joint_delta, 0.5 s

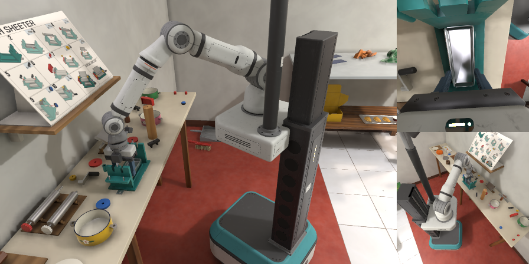R joints -67 56 83 0 41 124, 307 571 39, 0 0 -100, -84 -55 0, 55. Torso joints 557. Base. Camera -519 965 713, 61 -60 -51, -73 -68 -6

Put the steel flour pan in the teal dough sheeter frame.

R499502498497496504489
